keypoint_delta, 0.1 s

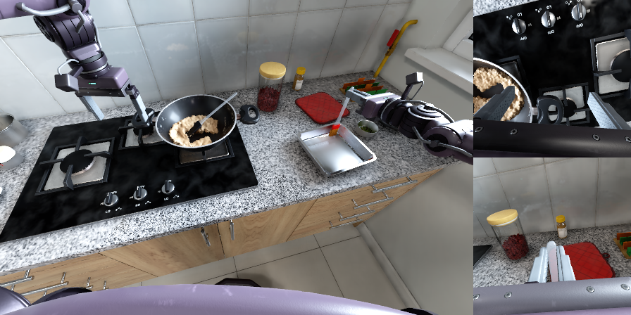R 377 364 550, -35 22 91, 94 8 34, 12. L -305 329 400, 0 100 0, -100 0 5, 110. Base. Camera 542, 0 79 62, 100 0 0

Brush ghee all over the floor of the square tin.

R457502477511503503488501495 L500500500 B500500500
